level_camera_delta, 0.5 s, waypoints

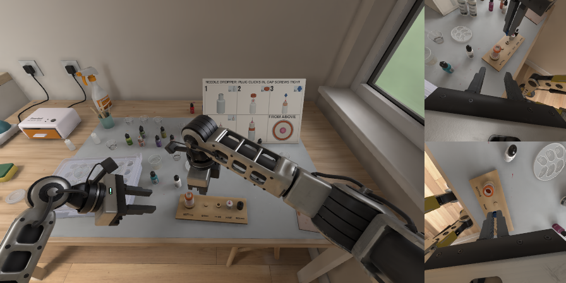R -25 457 295, 0 100 0, 17 0 98, 8. L -171 451 252, 68 67 30, 41 0 -91, 42. Base. Head 14 43. Camera 560, 0 68 73, 100 0 0

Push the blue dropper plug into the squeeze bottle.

R454506504500500500497 L500500500 B500500500
